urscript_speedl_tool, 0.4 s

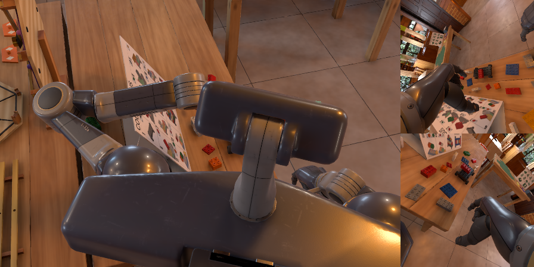R 281 1026 628, 0 100 0, -28 0 96, 54, tips 15 0 125, 15 94 125, 6 43 75, -10 40 66, -22 39 60. L 31 827 744, -19 96 20, -71 0 -70, 55, tips 15 1 124, 15 -94 125, 6 -43 74, -10 -40 66, -21 -39 59. Base. Camera 1129, 0 77 64, 100 0 0

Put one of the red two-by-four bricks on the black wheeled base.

speedl(in_tool([-0.120, -0.090, -0.020, 0.00, 0.00, 0.00]), a=5) # right
rq_move(111) # right
set_thumb([0.000, 0.000, 0.000]) # right
set_index([0.000, 0.000, 0.000]) # right
set_middle([0.000, 0.000, 0.000]) # right
set_ring([0.000, 0.000, 0.000]) # right
set_little([0.000, 0.000, 0.000]) # right
speedl(in_tool([0.145, -0.090, 0.129, 0.08, 0.01, 0.32]), a=5) # left
rq_move(110) # left
set_thumb([0.000, 0.000, 0.000]) # left
set_index([0.000, 0.000, 0.000]) # left
set_middle([0.000, 0.000, 0.000]) # left
set_ring([0.000, 0.000, 0.000]) # left
set_little([0.000, 0.000, 0.000]) # left
set_base([0.000, 0.000, 0.000])
